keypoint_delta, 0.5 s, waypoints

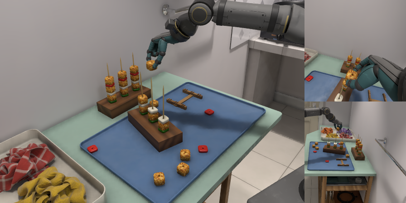R -16 333 790, -40 88 -24, -51 0 86, 14, tips 14 21 105, 14 56 105, 6 38 53. Base. Camera 578, -2 51 86, 100 5 0

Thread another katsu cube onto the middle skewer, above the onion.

R497511484494500510508500488t502521494i502480493m500500500 B500500500
